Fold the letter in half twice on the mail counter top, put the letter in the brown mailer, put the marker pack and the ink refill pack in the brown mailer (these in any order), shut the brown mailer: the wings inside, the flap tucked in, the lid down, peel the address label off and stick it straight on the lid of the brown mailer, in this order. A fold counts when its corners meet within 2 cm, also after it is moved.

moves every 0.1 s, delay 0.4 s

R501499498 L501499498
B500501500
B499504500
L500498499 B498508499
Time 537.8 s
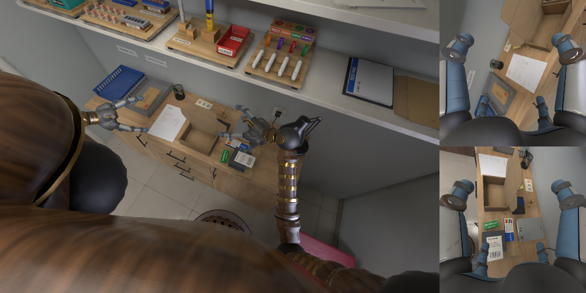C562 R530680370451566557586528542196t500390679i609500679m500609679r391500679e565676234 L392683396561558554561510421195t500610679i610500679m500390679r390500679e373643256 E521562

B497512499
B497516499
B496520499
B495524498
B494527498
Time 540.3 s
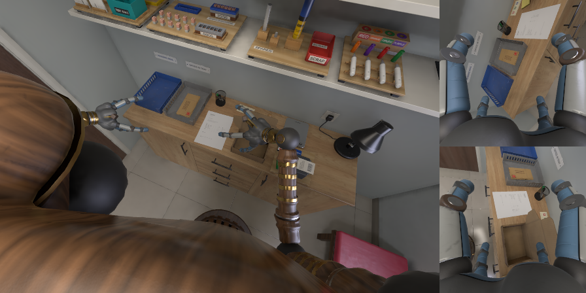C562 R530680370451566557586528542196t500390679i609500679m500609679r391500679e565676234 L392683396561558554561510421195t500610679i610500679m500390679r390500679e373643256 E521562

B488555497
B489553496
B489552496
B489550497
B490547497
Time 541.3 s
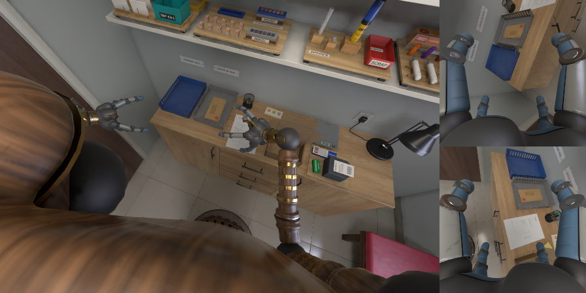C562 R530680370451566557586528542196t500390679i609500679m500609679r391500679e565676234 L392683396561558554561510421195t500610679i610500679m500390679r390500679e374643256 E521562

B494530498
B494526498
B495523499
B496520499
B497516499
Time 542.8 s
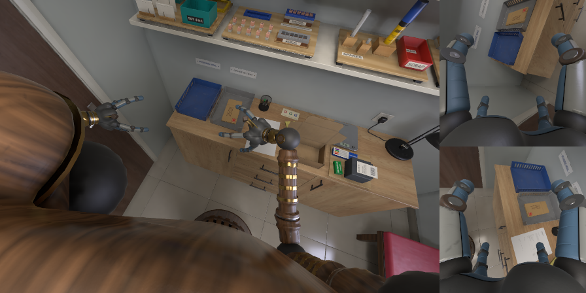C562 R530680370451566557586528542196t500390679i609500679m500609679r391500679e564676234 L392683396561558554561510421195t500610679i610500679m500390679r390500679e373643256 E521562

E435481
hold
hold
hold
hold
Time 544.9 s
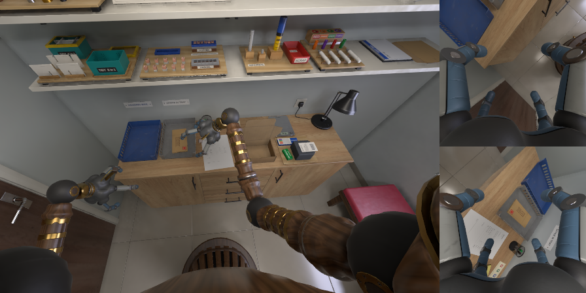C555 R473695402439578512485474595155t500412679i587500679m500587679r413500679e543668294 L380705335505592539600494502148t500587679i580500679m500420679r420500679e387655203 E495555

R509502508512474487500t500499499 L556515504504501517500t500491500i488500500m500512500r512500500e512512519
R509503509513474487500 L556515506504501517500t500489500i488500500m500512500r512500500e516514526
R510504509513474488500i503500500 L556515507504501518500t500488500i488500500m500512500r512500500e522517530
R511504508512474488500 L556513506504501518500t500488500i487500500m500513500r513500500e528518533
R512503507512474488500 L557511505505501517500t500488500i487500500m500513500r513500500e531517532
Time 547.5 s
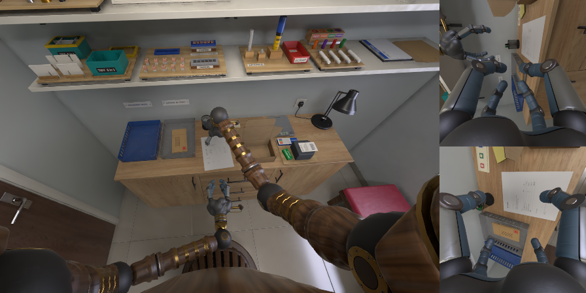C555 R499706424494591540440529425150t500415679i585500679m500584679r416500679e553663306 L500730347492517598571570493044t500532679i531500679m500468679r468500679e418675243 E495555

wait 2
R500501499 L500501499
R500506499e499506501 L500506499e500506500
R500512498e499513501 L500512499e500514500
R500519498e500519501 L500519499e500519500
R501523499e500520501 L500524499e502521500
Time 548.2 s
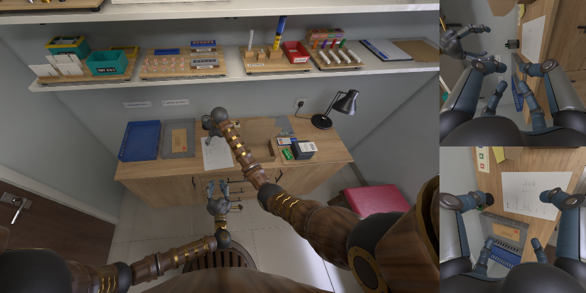C555 R499706424494591540440529426150t500415679i585500679m500584679r416500679e553663306 L500729347492518598571570493045t500532679i532500679m500468679r468500679e418675243 E495555

R501525499e500520501 L501525499e503521500
R500521499e500519501 L501522499e501520500
R500519499e500519501 L500519499e500520500
R500518499e500519502 L500518499e500520500
R500519499e500519502 L500519499e500520500
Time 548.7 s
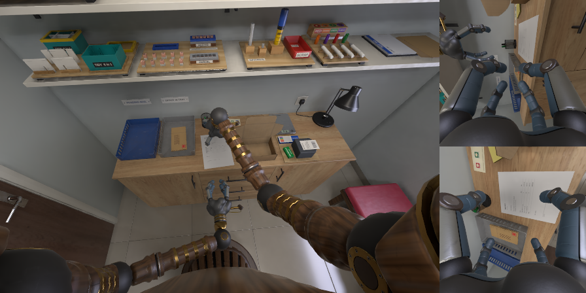C555 R499707423494591540440529426150t500415679i585500679m500584679r416500679e553664306 L500731347492518598571570493045t500532679i532500679m500468679r468500679e418675243 E495555

R500518499e499519502 L500519499e500520500
R500518499e499519501 L500518499e500520500
R500518499e500519501 L500518499e500520500
R501519499e500519502 L500519499e500520500
R501519499e500519502 L501520499e500520500
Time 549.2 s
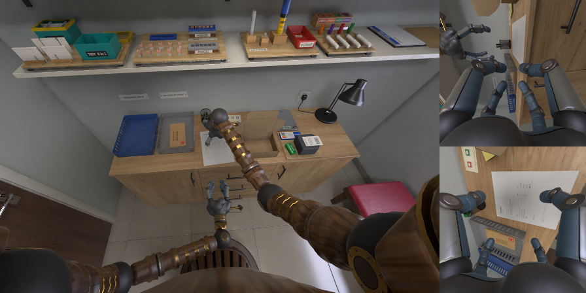C555 R499708423494591540440529426150t500415679i585500679m500584679r416500679e553664306 L500731347492518598571570493045t500532679i532500679m500468679r468500679e418675243 E495555

R500516499e500519502 L501517499e499520500
R500511499e500517503 L500511499e497518500
hold
hold
L501500499
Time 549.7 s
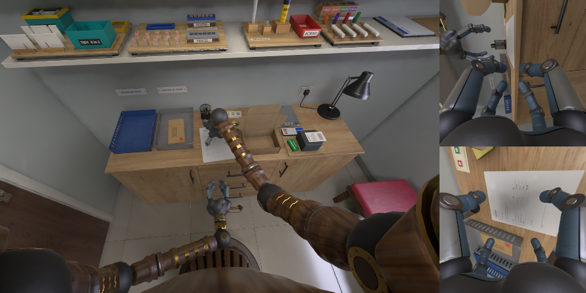C555 R499708423494591540440529426150t500415679i585500679m500584679r416500679e553664306 L500731347492518598571570493045t500532679i532500679m500468679r468500679e418675243 E495555

hold
hold
R500518500489500499500
R500535501479500497500 L500500500
R500535502478500497500 L500501502
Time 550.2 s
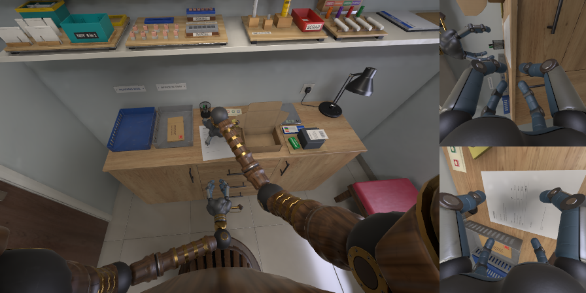C555 R499706423494591540440529426150t500415679i585500679m500584679r416500679e553663306 L500729347492518598571570493045t500532679i532500679m500468679r468500679e417675243 E495555

R499528500482500497500 L500501504
R500524499484500498500 L501501504501500500500
R501522499488500499500 L502502508
R501519499 L503503513501500500500
R500515497499500500500 L504504517501501500500
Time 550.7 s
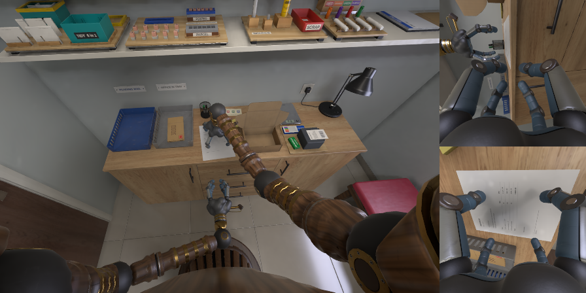C555 R499716424497598521440515421150t500415679i585500679m500584679r416500679e549655319 L500730348492518598571570493045t500532679i532500679m500468679r468500679e418675243 E495555

R501510494 L503505517501501500500
R502505487501502500500 L504505517501500500500
R502504476501503500500 L503505518501500500500
R502504470500504500500 L504505518
R502504468500504500500i501502500 L503505517501501500500
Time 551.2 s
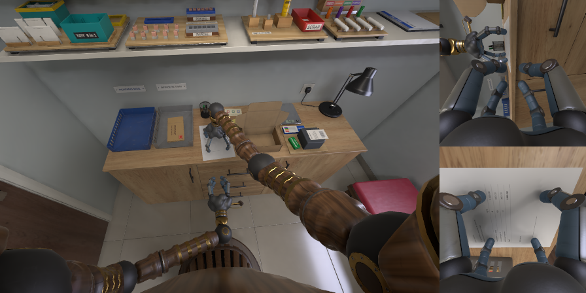C555 R499730422499600499440499420150t500415679i585500679m500584679r416500679e544645329 L501731354492516598571570494045t500532679i532500679m500468679r468500679e422676243 E495555

R502504475500503500500m500501500 L503503512
L500501505500500500500
R501504496i501502501m501502501r501501501
Ri502503501
hold
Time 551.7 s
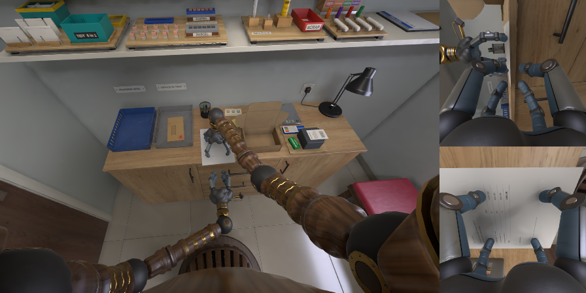C555 R499731413500600500437500423149t500415679i584499679m500584679r415500678e547654319 L503734363492514599571570496045t500532679i532500679m500468679r468500679e430677245 E495555

hold
L500499501t500499500
L499500511t500494500i494500500m500506500r506500500
L498500521t500488500i489500500m500511500r511500500
Ri502502500 L498500525t500488500i488500500m500512500r512500500
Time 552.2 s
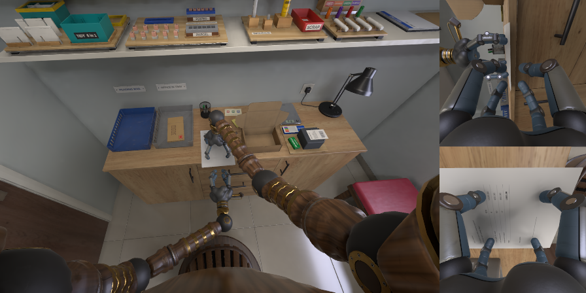C555 R500730409500600500435499424150t500415679i584500679m500584679r415500679e548656317 L503735366492514599571570496045t500532679i532500679m500468679r468500679e431677246 E495555

Rm501502499 L498500525t500487500i487500500m500512500r512500500
L498500522500499500500t500494500i489500500m500511500r511500500
L498499518t500494500i494500500m500506500r506500500
Rm500499500 L499499509t500498499i497500498m500502498r502500498
R501502497 L499500502t500495498i494500497m500505497r505500497
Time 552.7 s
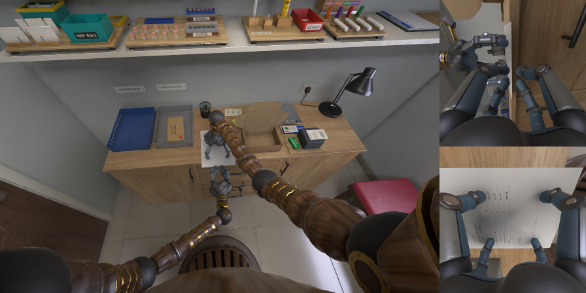C555 R500730409500600500435499424150t500415679i584500679m500585679r415500679e548656317 L503735374492514599571570496025t500521679i523500679m500476679r476500679e436677247 E495555

R500492497 Lt500496498
R500479497 L500499499
R502469499i500499500
R504468499
R511468499
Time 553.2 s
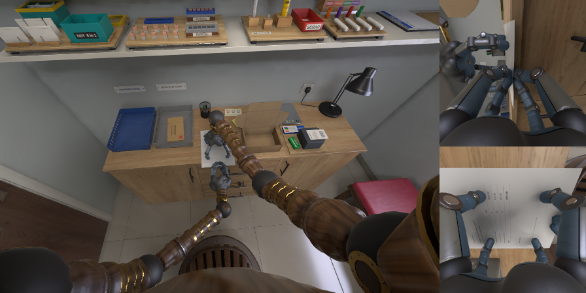C555 R500730409500600500435500424151t500415679i585501679m501585679r415500679e548656316 L502735382491514599571570497006t500513679i514499679m500487678r487500678e441677248 E495555

R520470499i499499500
R533472499
R543474499 L500498499
R549475500 L501493499498500500500
R549477499500500500500 L500485499496500499500
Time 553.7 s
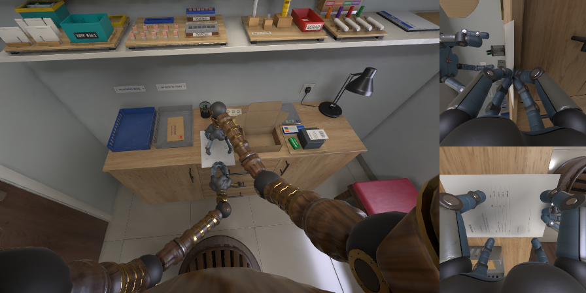C555 R503714409500600500435500424151t500415679i586501679m500585679r416500679e550657316 L502735382491514599571570497006t500513679i513499679m500487678r487500678e441677248 E495555

R548482497502500500500 L499469498493500499500
R547486496505500500500 L498454498489500499500
R549491495510500500500 L500446498487501499500e480499497
R552496494514501501500 L500444500487501499500e489499500
R553499493516501501500 L500444502488501499500e500500502
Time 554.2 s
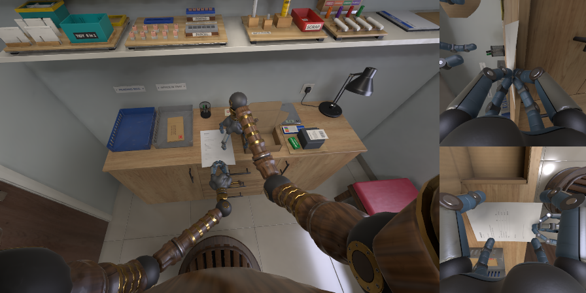C555 R527701408499600501435500424151t500415679i585500679m500585679r416500679e559659313 L502731381491518598572569493006t500513679i513499679m500487678r487500678e438677247 E495555

R552500493516500501500 L500443504489501499500
R535500495511500500500 L500443505490501499500
R513500497 L499445506490500500500
L498464504493500500500
R498500500 L498487502
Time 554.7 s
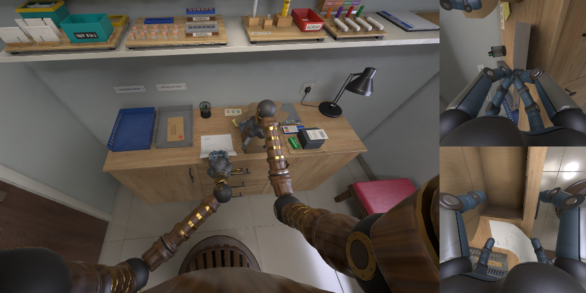C555 R552698407497598521435514426151t500415679i585500679m500585679r416500679e568668296 L502705381493539592573565478006t500512679i513499679m500487678r487500678e430677246 E495555

L499499500500500500500
hold
hold
hold
hold
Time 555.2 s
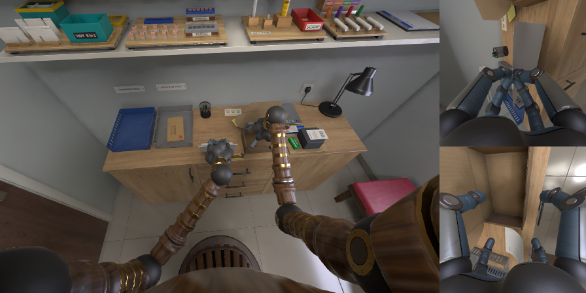C555 R561698406497595530435521427151t500415679i585500679m500585679r416500679e569671288 L501684384495552585573560467005t500512679i513499679m500487678r487500678e440677248 E495555

R498500500
hold
hold
hold
R499499498 L499475501496500500500
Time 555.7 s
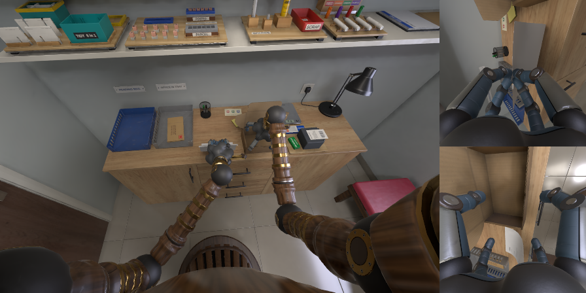C555 R561698406497595530435521427151t500415679i585500679m500585679r416500679e569671288 L502684384495552585573560467005t500512679i513499679m500487678r487500678e440677248 E495555

L498452504491501499500
L499444507488501499500
L498449511489501499500
L497466524492501500500e559485529
L495487537494502500500
L495508541497502500500
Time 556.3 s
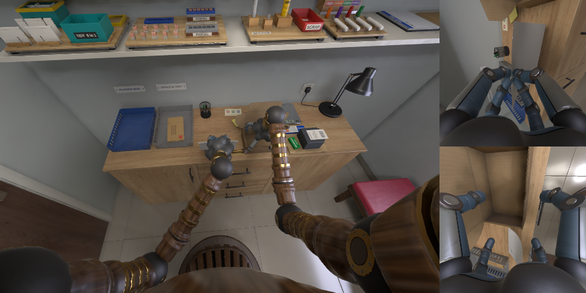C555 R561698406497595530435521427151t500415679i585500679m500585679r416500679e569671288 L502674384496557582573558463005t500512679i513499679m500487678r487500678e448677251 E495555

L493522541500502500500
L494533538
L495539535502501499500
L496542534503501499500
L495542534503501500500
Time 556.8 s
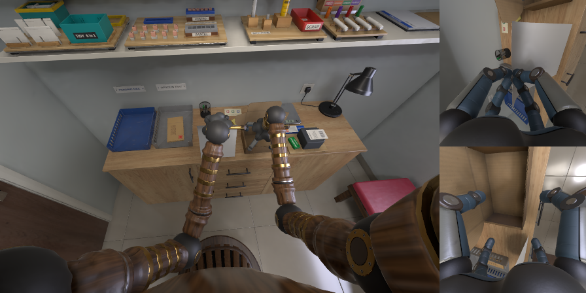C555 R561698406497595530435521427151t500415679i585500679m500585679r416500679e568671288 L500660397499569573572551453005t500512679i513499679m500487678r487500678e473670265 E495555

L496541535504501500500
L496540536504500500500e507493515
L495539537504500500500e509491519
L496537535505500499500e507490522
L496535525505500499500
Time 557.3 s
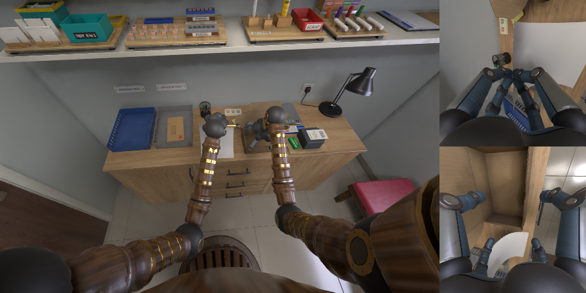C555 R561698405497595530435521427151t500415679i585500679m500585679r416500679e569671288 L498682420500568574570552452005t500512679i513499679m500487678r487500678e475668272 E495555

L498530510504500500500
L500521483503500500500
L503514458503500500500
L503510446503499500500
L503509448503499500500
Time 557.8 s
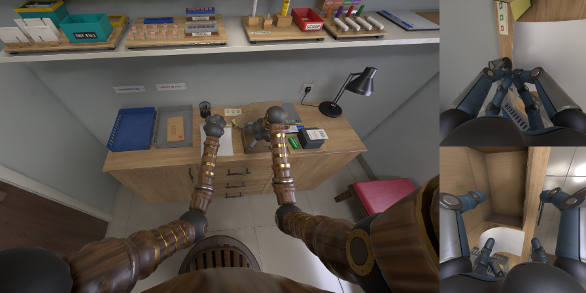C555 R561698405497595530435521427151t500415679i585500679m500585679r416500679e568671288 L497701438500563577571555455005t500512679i513499679m500487678r487500678e478663281 E495555

L502506468
L500503489
hold
hold
hold
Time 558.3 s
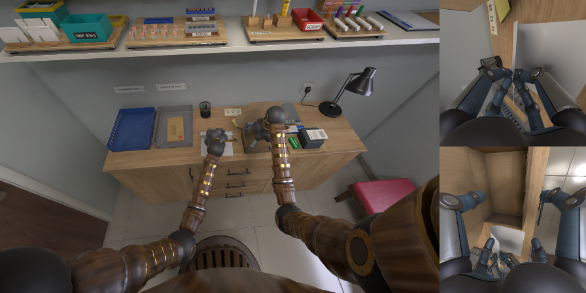C555 R561698405497595530435521427151t500415679i585500679m500585679r416500679e569671288 L498711421500559581571557459005t500512679i513499679m500487678r487500678e466673264 E495555

hold
hold
hold
L499500499
L499500498
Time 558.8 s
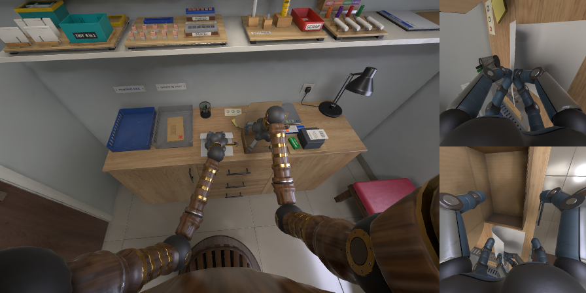C555 R561698405497595530435521427151t500415679i585500679m500585679r416500679e569671288 L499712418499558581571557459005t500512679i513499679m500487678r487500678e464673262 E495555

hold
hold
hold
L499507488
L500514478502499500500
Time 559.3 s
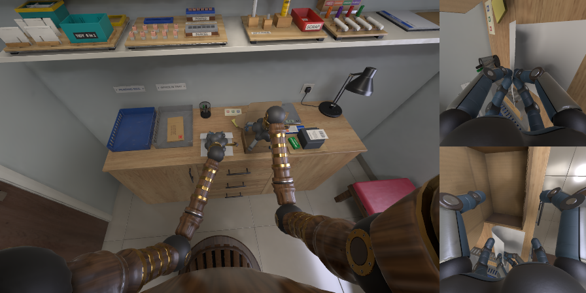C555 R561698406497595530435521427151t500415679i585500679m500585679r416500679e569671288 L499712418499558581571557459005t500512679i513499679m500487678r487500678e464673262 E495555

L500517474503499500500
L500515476502499500500
L500510483501499500500
L500505492
hold
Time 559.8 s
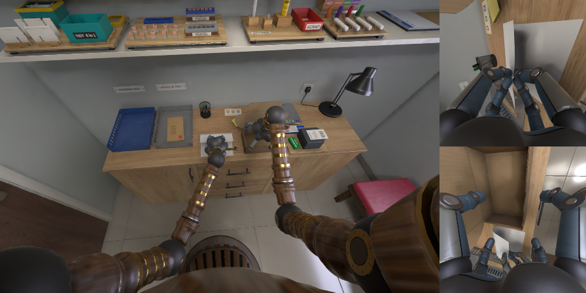C555 R561698405497595530435521427151t500415679i585500679m500585679r416500679e568671288 L498715413499558582571558460005t500512679i513499679m500487678r487500678e459675259 E495555

hold
hold
hold
hold
hold
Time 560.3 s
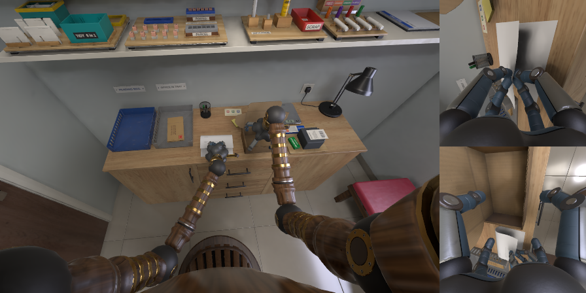C555 R561698406497595530435521427151t500415679i585500679m500585679r416500679e569671288 L499720406498556583572559462005t500512679i513499679m500487678r487500678e453676255 E495555

L500498499
hold
L499499499
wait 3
R477500502499500500500 L501504492502500500500
R454501505497501500500 L503508485503500500500
R445501506496502499500 L502511485504499500500
R445500506496501499500 L502512489505499500500
